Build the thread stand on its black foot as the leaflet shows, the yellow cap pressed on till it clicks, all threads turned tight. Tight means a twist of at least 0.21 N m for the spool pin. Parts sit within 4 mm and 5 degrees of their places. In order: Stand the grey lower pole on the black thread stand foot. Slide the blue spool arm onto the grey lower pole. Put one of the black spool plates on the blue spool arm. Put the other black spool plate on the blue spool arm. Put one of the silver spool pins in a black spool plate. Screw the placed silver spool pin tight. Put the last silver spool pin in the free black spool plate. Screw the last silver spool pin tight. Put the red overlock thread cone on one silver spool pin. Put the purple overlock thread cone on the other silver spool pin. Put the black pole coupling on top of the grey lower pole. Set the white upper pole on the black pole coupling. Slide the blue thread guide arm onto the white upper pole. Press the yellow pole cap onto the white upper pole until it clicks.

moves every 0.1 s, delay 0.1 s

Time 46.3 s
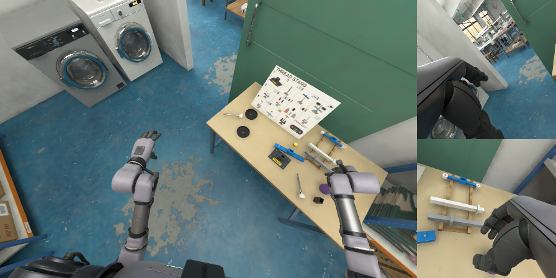C567 R657685281488599512593507536036t515522624i523572625m505572626r489540566l473538559e611633189 L437661307501590543490543410096t515512623i526395624m505394625r484394622l460398603e432655189 E509567

R523478519510487503500t500499500
R527475521510487504500t500498500i500501500m500501500
R529475522510487504500i500501500
R527476522510486503500i500501500
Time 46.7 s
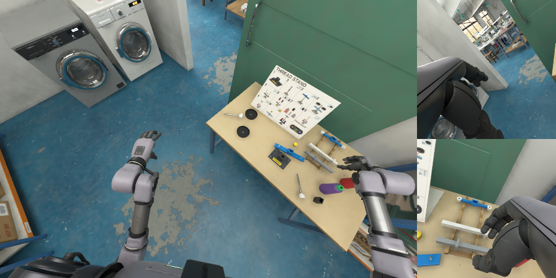C567 R668674291479595522584505555038t515520624i523573625m505574626r489540566l473538559e619623193 L437661307501590543490543410096t515512623i526395624m505394625r484394622l460398603e432655189 E509567

R522480517509489502500
R516485512506493502500
R507494506503496501500
hold
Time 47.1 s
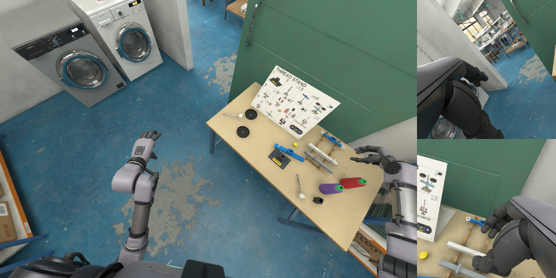C567 R677665298471591530573501568040t515519624i523574625m505574626r489540566l473538559e622618203 L437661307501590543490543410096t515512623i526395624m505394625r484394622l460398603e432655189 E509567

hold
R500500499
hold
R500503500e500504500 L500503500e500504500
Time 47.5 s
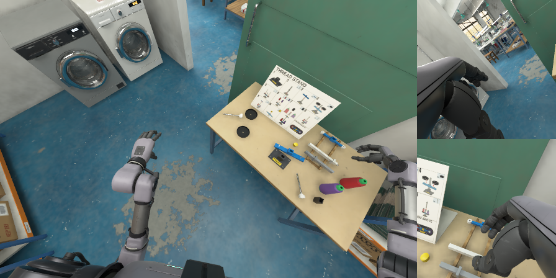C567 R677665299471591530572500569040t515519624i523574625m505574626r489540566l473538559e622618203 L437661307501590543490543410096t515512623i526395624m505394625r484394622l460398603e432655189 E509567

R500510500e500510501 L500509500e500510500
R500516500e500516501 L500516500e500516500
R500521500e499520501 L500521500e500519499
R500525500e498523502 L500525500e500519498
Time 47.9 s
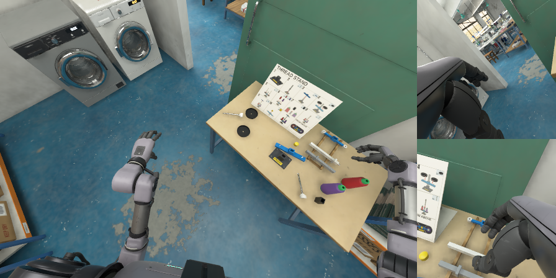C567 R677665299471591530572500569040t515519624i523574625m505574626r489540566l473538559e622618204 L437661307501590543490543410096t515512623i526395624m505394625r484394622l460398603e432655189 E509567

R500523500e499521501 L500524500e500519498
R500520500e500520500 L500521500e500520499
R500519500e500520500 L500519500e500520500
R500520500e500520500 L500520500e500520500
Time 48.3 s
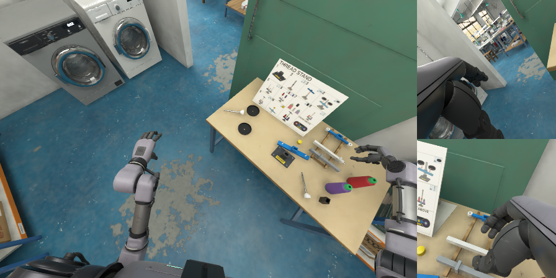C567 R677667299471591530572500569040t515519624i523574625m505574626r489540566l473538559e622619204 L437662307501590543490543410096t515512623i526395624m505394625r484394622l460398603e432655188 E509567

R500520500e500520500 L500520500e500520500
R500520500e500520500 L500520500e500520500
R500520500e500520500 L500520500e500520500
R500518500e500519500 L500518500e500520500
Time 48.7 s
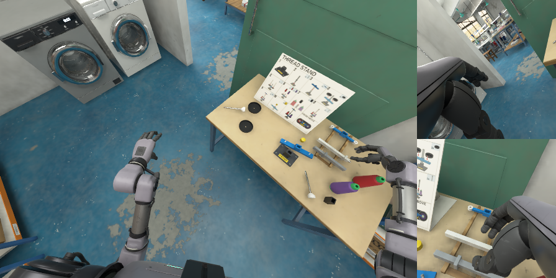C567 R677667299471591530572500569040t515519624i523574625m505574626r489540566l473538559e622619204 L437663307501590543490543410096t515512623i526395624m505394625r484394622l460398603e432655188 E509567

R500518500e500519500 L500518500e500520500
R500520500e500520500 L500520500e500520500
R500520500e500520500 L500520500e500520500
R500517500e501519499 L500517500e500520501
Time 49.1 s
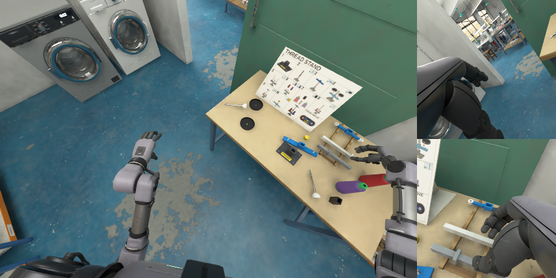C567 R677667299471591530572500569040t515519624i523574625m505574626r489540566l473538559e622619204 L437662307501590543490543410096t515512623i526395624m505394625r484394622l460398603e432655188 E509567

R500512500e502516498 L500512500e500520503
R500506500 L500506500e500512502
hold
hold
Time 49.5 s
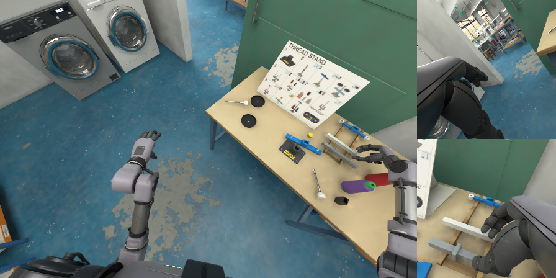C567 R677665299471591530572500569040t515519624i523574625m505574626r489540566l473538559e622618203 L437660307501590543490543410096t515512623i526395624m505394625r484394622l460398603e432655189 E509567

hold
hold
R498510501
R497519502
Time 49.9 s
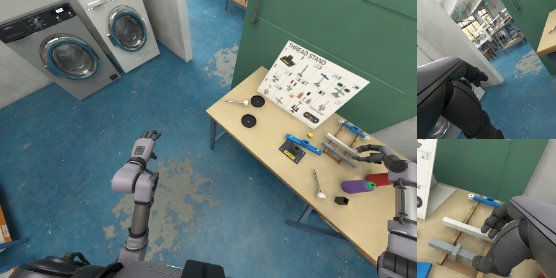C567 R677665299471591530572500569040t515519624i523574625m505574626r489540566l473538559e622618203 L437661307501590543490543410096t515512623i526395624m505394625r484394622l460398603e432655189 E509567

R497520503
R497516502
R499509501
hold
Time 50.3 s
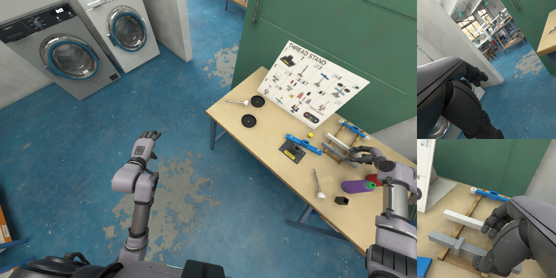C567 R676673300471591530572500569040t515519624i523574625m505574626r489540566l473538559e619622206 L437661307501590543490543410096t515512623i526395624m505394625r484394622l460398603e432655189 E509567

hold
R500500500
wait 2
R499508502t500501500i500499500
R498515504t500502500i500498500m500498500
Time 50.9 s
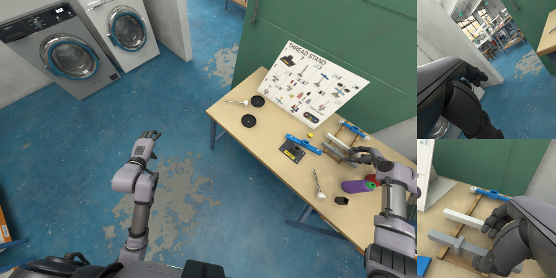C567 R676674300471591530572500569040t515519624i523574625m505574626r489540566l473538559e619622207 L437661307501590543490543410096t515512623i526395624m505394625r484394622l460398603e432655189 E509567

R497515503t500503500i500499500
R497513502t501510498i500496499m500495498r500500499l500500499
R499511501t500502500i500497500m500497500r500499500l500500501
R499509501t500504500i500498500m500497500l500500501
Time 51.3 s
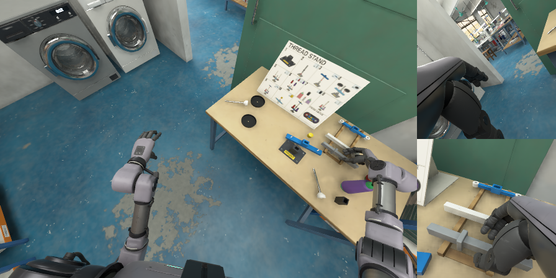C567 R675680301471591530572500569029t516526624i523571625m505570625r489540565l473538559e616625210 L437661307501590543490543410096t515512623i526395624m505394625r484394622l460398603e432655189 E509567

R499505501t501513497i499493499m500493498r500500498l500500498
Rt500499500i500499500m500499500r500500501l500500499
R500501500m500502501r500500501l500500501
Rt499495502i500501501m500501502l500500501
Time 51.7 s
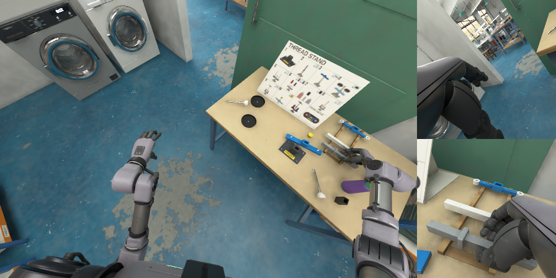C567 R675682302471591530572500569022t516530623i522567625m505567624r489540565l473538558e615626211 L437661307501590543490543410096t515512623i526395624m505394625r484394622l460398603e432655189 E509567

R500500500t499502501i500497501m500496501
Rt500504500i500496500m500495500
Rt500506500i499494500m500494500
Rt500505500i499494500m500494500
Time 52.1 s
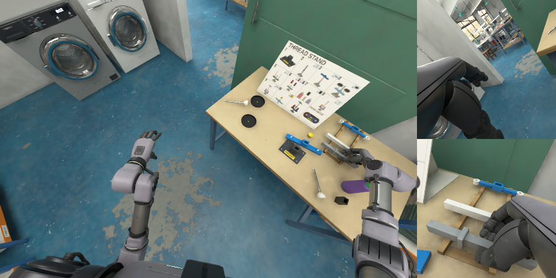C567 R675682302471591530572500569020t515529624i522565626m505564626r489540566l473538559e615626212 L437661307501590543490543410096t515512623i526395624m505394625r484394622l460398603e432655189 E509567

Rt500504500i499494500m500494500
Rt500504500i499494500
Rt500500499i499493500m500499499
Rt501507498i500496499m500495498
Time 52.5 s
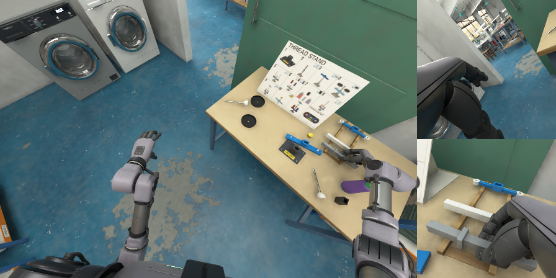C567 R675682302471591530572500569011t515533625i521559626m505559626r489540566l473538559e615626212 L437661307501590543490543410096t515512623i526395624m505394625r484394622l460398603e432655189 E509567

Rt502519493i499492496m500490495r500501498l500500498
Rt504530487i499487493m500486493r500500497
Rt504531486i499485493m500486492r500500497l500500497
Rm500485493r500500497
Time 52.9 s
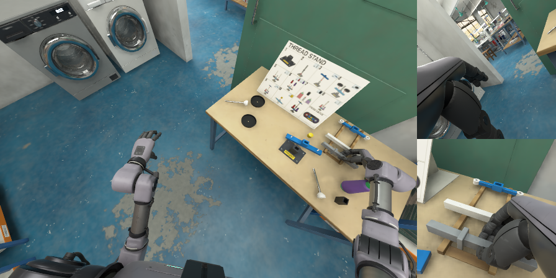C567 R675682302471591530572500569008t515535624i521558625m505557625r489540564l473538557e615626212 L437661307501590543490543410096t515512623i526395624m505394625r484394622l460398603e432655189 E509567

Rr500500497l500500498
Rr500500497l500500498
Rt503529487r500500497l500500498
hold
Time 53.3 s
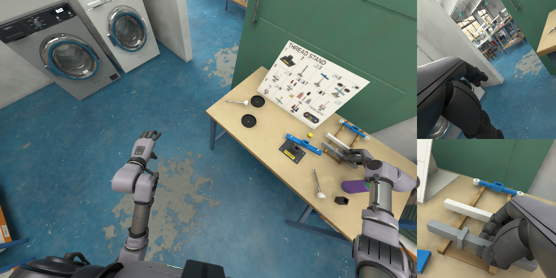C567 R675682302471591530572500569008t515535624i521558625m505557626r489540560l473538555e615626212 L437661307501590543490543410096t515512623i526395624m505394625r484394622l460398603e432655189 E509567

Rm500485492r500501498l500501498
hold
hold
R501500500r500501499l500501499
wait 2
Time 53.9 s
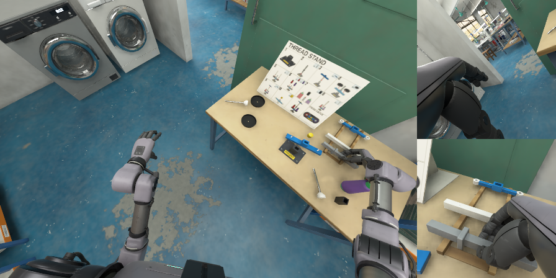C567 R675682302471591530572500569008t515535624i521558625m505557625r488542557l472539552e615626212 L437661307501590543490543410096t515512623i526395624m505394625r484394622l460398603e432655189 E509567

Rr500501499l500501499
hold
R500493500
R500482500
R499475503497500498500
R496476508491499495500
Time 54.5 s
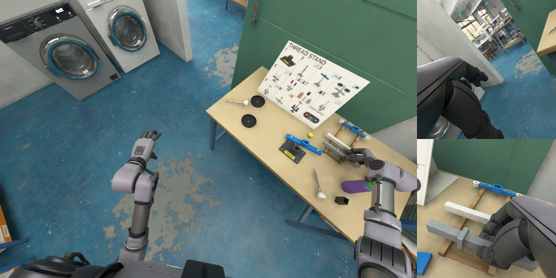C567 R675679302471591530572500569008t515535624i521558625m505557625r488543556l472540551e617625210 L437661307501590543490543410096t515512623i526395624m505394625r484394622l460398603e432655189 E509567

R492480513488498493500
R491484513488498492500
R491485511487498491500
R491486509487498491500
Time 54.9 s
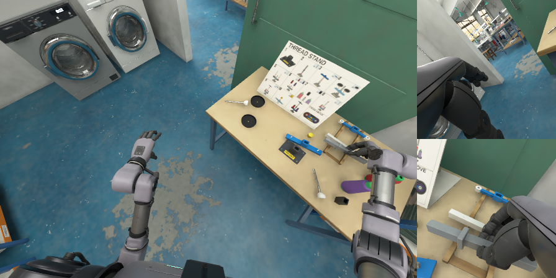C566 R673670305480597515571504570008t515535624i521558625m505557625r488543556l472540551e615625216 L437661307501590543490543410096t515512623i526395624m505394625r484394622l460398603e432655189 E509567

R490486509487498491500
R488487508487498491500
R487487507488498491500
R486487506488498491500
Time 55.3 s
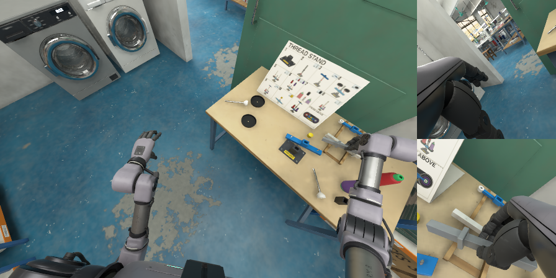C567 R669664308493600496570508571008t515535624i521558625m505557625r488543556l472540551e609627226 L437661307501590543490543410096t515512623i526395624m505394625r484394622l460398603e432655189 E509567

R485487506488497490500
R484488506489498490500
R482489504489498490500
R480488504489498490500
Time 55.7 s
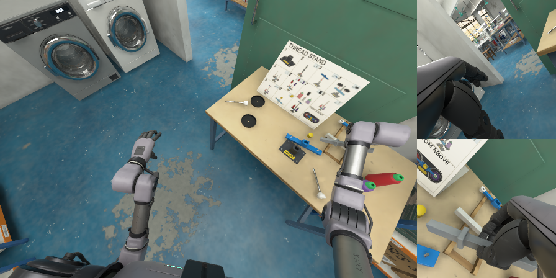C567 R663659310508597479570510571008t515535624i521558625m505557625r488543556l472540551e601629235 L437661307501590543490543410096t515512623i526395624m505394625r484394622l460398603e432655189 E509567

R479489504490498490500
R478489504490498490500
R475489504490499489500
R474489504490499489500
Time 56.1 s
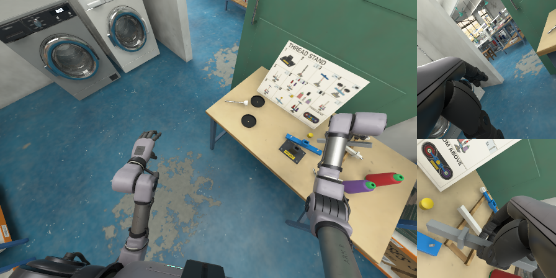C567 R654653311524590465569510572008t515535624i521558625m505557625r488543556l472540551e592632242 L437661307501590543490543410096t515512623i526395624m505394625r484394622l460398603e432655189 E509567

R472491504490499489500
R472492503490499489500
R472492503491499489500
R472493503492499489500
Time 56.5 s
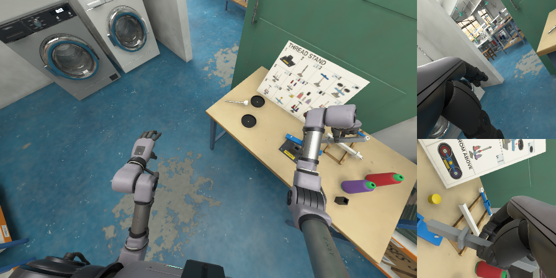C567 R643648312539579453569508572008t515535624i521558625m505557625r488543556l472540551e579635247 L437661307500590543490543410096t515512623i526395624m505394625r484394622l460398603e432655189 E509567

R471494502492500489500
R470495502491500489500
R471496501491500490500
R470496501492500489500
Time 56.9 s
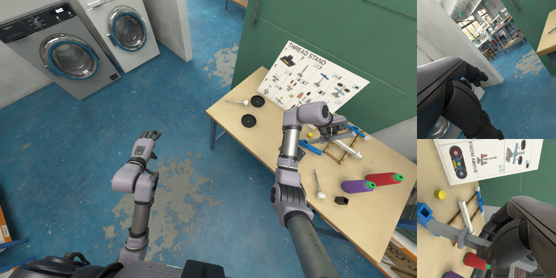C567 R630645312552565444570505571008t515535624i521558625m505557625r488543556l472540551e566638250 L437661307500590543490543410096t515512623i526395624m505394625r484394622l460398603e432655189 E509567

R470497500492500489500
R470499499492500489500
R476504499493500491500
R486510500496500495500
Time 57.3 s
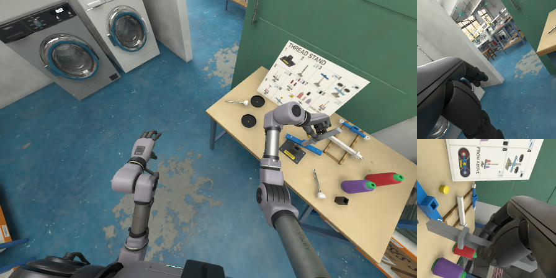C567 R617643312562548438570502571008t515535624i521558625m505557625r488543556l472540551e554640250 L437661307501590543490543410096t515512623i526395624m505394625r484394622l460398603e432655189 E509567

R495510500498500498500
R499506500
hold
hold
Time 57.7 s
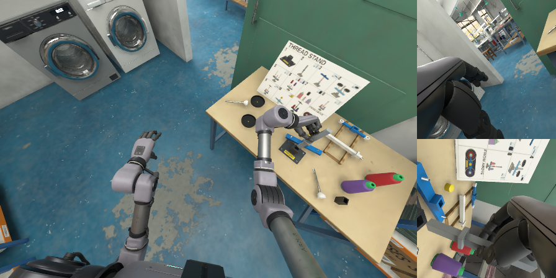C567 R614646312564542436570501571008t515535624i521558625m505557625r488543556l472540551e551640249 L437661307501590543490543410096t515512623i526395624m505394625r484394622l460398603e432655189 E509567

hold
hold
R500504500
R500508500499499499500
R500510499498498499500
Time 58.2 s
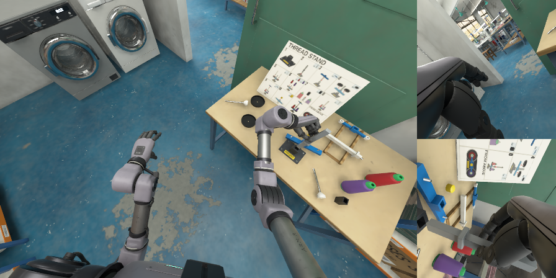C567 R614648312564542436570501571008t515535624i521558625m505557625r488543556l472540551e551641249 L437661307501590543490543410096t515512623i526395624m505394625r484394622l460398603e432655189 E509567

R499508499499498499500
R500505500
hold
hold
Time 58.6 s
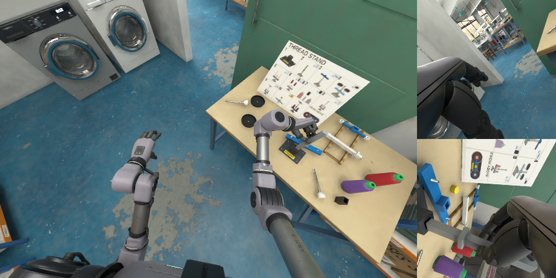C567 R614651312566540437569501573008t515535624i521558625m505557625r488543556l472540551e550642247 L437661307501590543490543410096t515512623i526395624m505394625r484394622l460398603e432655189 E509567

hold
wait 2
R499500501499499499500
R499502501
R499504500
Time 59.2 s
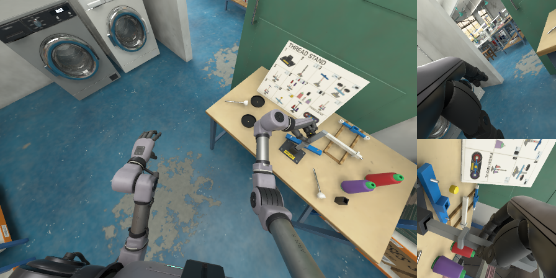C567 R613651312567539437568501573008t515535624i521558625m505557625r488543556l472540551e550642247 L437661307501590543490543410096t515512623i526395624m505394625r484394622l460398603e432655189 E509567

R500505500
R500505500
R500505500t504528488i499484493m500486493
R500505500
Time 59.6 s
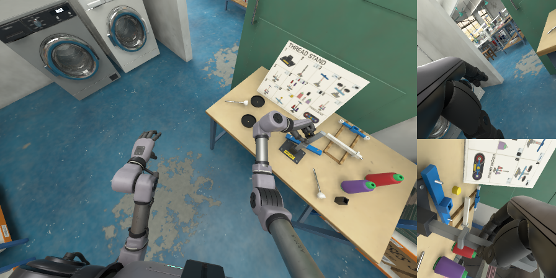C567 R613653312567539437568501573008t515535624i521558625m505557625r488543556l472540551e550642247 L437661307501590543490543410096t515512623i526395624m505394625r484394622l460398603e432655189 E509567

R501505500
R501505500
R500505500
R500505500
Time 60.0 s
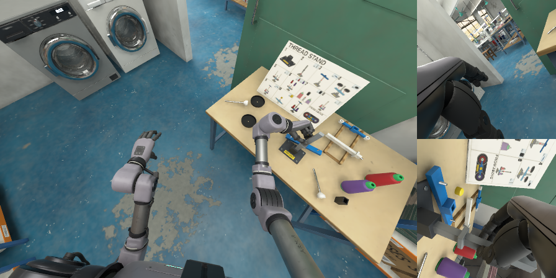C567 R613655312567539437568501573008t515535624i521558625m505557625r488543556l472540551e550642247 L437661307501590543490543410096t515512623i526395624m505394625r484394622l460398603e432655189 E509567

R500504500
R500504500
R500505501
R500505501
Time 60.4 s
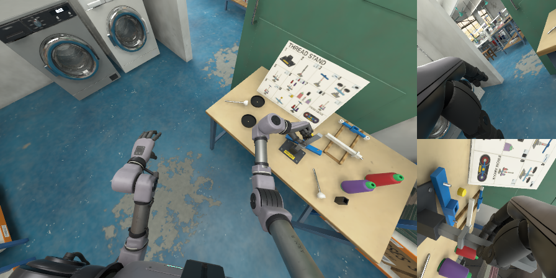C567 R613658312567539437568501573008t515535624i521558625m505557625r488543556l472540551e550643246 L437661307501590543490543410096t515512623i526395624m505394625r484394622l460398603e432655189 E509567

R500504500
R500505500
R500505500
R500505500
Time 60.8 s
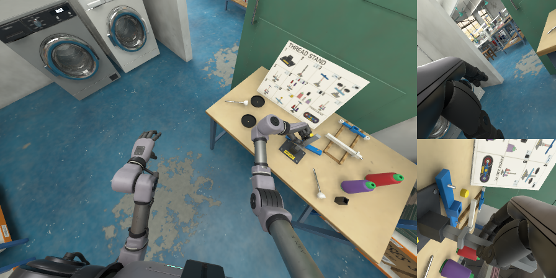C567 R613660312567539437568501573008t515535624i521558625m505557625r488543556l472540551e550643246 L437661307501590543490543410096t515512623i526395624m505394625r484394622l460398603e432655189 E509567

R500505500
R500505500
R500503501
hold
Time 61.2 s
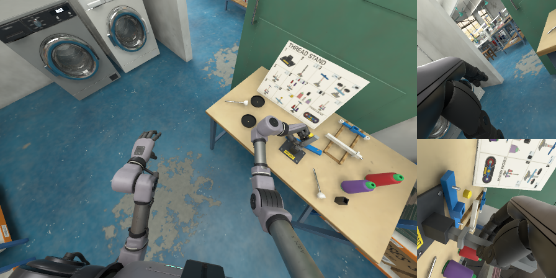C567 R613662312567539437568501573008t515535624i521558625m505557625r488543556l472540551e550643246 L437661307501590543490543410096t515512623i526395624m505394625r484394622l460398603e432655189 E509567

R500501500
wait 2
Rt502515495i499492497m500493497
Rt501500500i500499500m500499500
Rt500499500i500501500m500501500
hold
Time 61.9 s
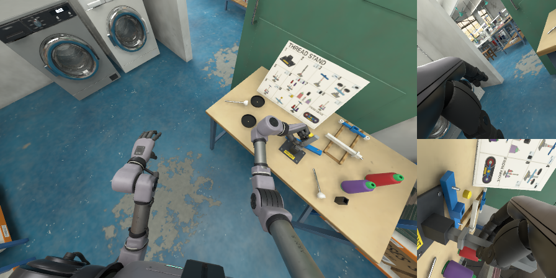C567 R613662312567539437568501573011t515533624i521559626m505558626r488543556l472540551e551643246 L437661307501590543490543410096t515512623i526395624m505394625r484394622l460398603e432655189 E509567

Rt500500499i500501500m500501500
Ri500501500m500501500
Rt500496500i500505500m500505500
Rt500495500i501506499m500506499r500498505l500499504
R500500500t500496501i500504500r500497506l501497505
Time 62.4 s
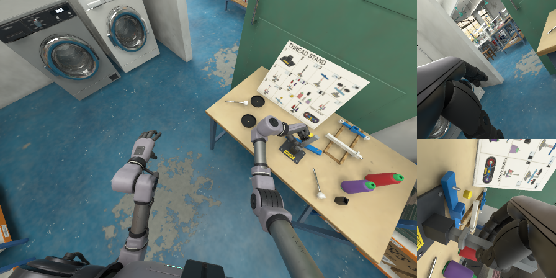C567 R613662312567539437568501573017t515530624i522563625m505562626r488543556l472540551e551643246 L437661307501590543490543410096t515512623i526395624m505394625r484394622l460398603e432655189 E509567

Rt500499501r500498507l501498506
Rr500499505l500499504
Rr500500504l500500503
Rl500500502
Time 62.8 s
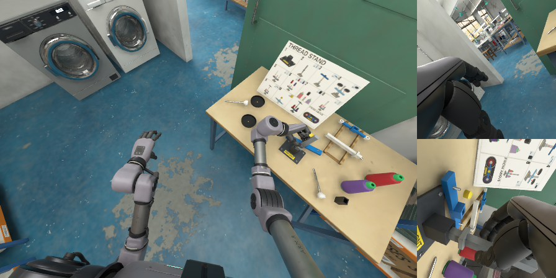C567 R613662312567539437568501573023t515528625i522565625m505565625r489540564l473538558e551643246 L437661307501590543490543410096t515512623i526395624m505394625r484394622l460398603e432655189 E509567

hold
hold
R496497504t500498500i500503500m500503500
R490493510t500499500i500502500m500501500
R484490516t500497500i500503500m500503500
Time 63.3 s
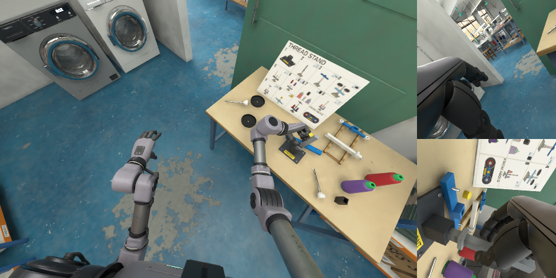C567 R612661313567539437568501573025t515527625i522567625m505567625r489540566l473538559e550642247 L437661307501590543490543410096t515512623i526395624m505394625r484394622l460398603e432655189 E509567

R481489519501500501500t500499500i500501500m500501500
R486491520504500505500t500498500i500502500m500502500
R494495518506500509500i500501500
R502498515507500511500t500498500i500502500m500502500
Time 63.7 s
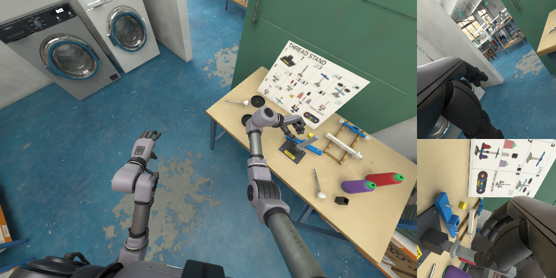C567 R606658321565545439568502573029t515525625i522569626m505569625r489540566l473538559e547637253 L437661307501590543490543410096t515512623i526395624m505394625r484394622l460398603e432655189 E509567

R507499512508500513500i500501500m500501500
R511498510509500514500t500498500i500502500m500502500
R512497508509500513500i500501500m500501500
R512496507509500512500t501498500i500502500m500502500
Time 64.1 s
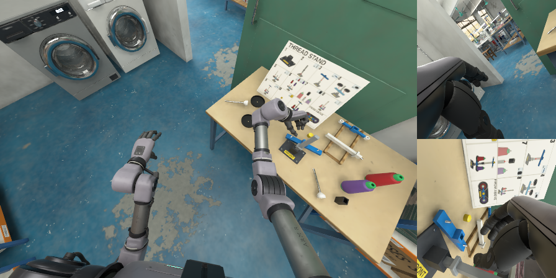C567 R609658327554564445567506574033t514523625i523571626m505571625r489540566l473538559e550634257 L437661307501590543490543410096t515512623i526395624m505394625r484394622l460398603e432655189 E509567

R512496506509499513500i500501500m500501500
R514496505509499513500t500498500i500502500m500502500
R514496504509499512500t500499500i500501500m500501500
R514496503508499512500t500498500i500502500m500501500
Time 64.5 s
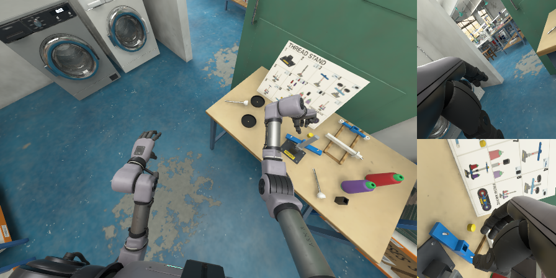C567 R614657330540580455565509575036t515521625i523573626m505573625r489540566l473538559e556633258 L437661307501590543490543410096t515512623i526395624m505394625r484394622l460398603e432655189 E509567

R514497502508499513500t500499500i500501500
R514499502509499512500t500498500i500501500m500502500
R514501501509499512500t500499500m500501500
R513503500508499512500t500498500i500502500m500502500
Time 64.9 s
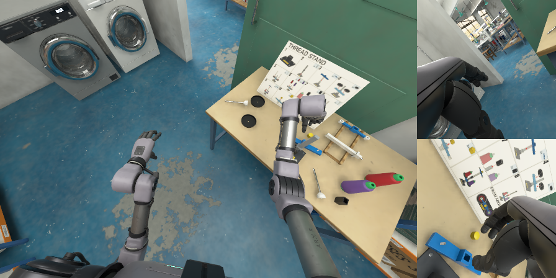C567 R619657331525591467562511578039t515520625i523574626m505574625r489540566l473538559e565632256 L437661307501590543490543410096t515512623i526395624m505394625r484394622l460398603e432655189 E509567

R512504499508499512500t500499500i500501500m500501500
R512506498508499512500t500498500i500502500m500502500
R513508497508499513500t500499500i500501500m500501500
R512509497509499513500t500498500i500502500m500501500
